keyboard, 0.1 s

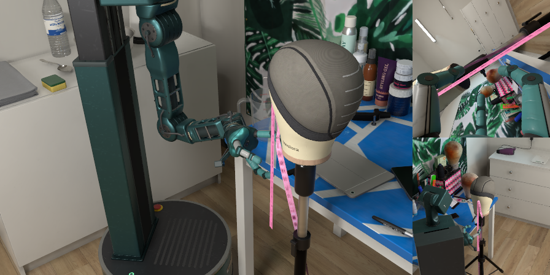R 122 713 1064, 56 6 -82, 72 45 53, 73, tips 0 -44 152, 39 22 153, -39 23 153. Camera 833, -3 51 86, 100 6 0

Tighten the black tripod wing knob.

> d3 f1 w3 k1 e1
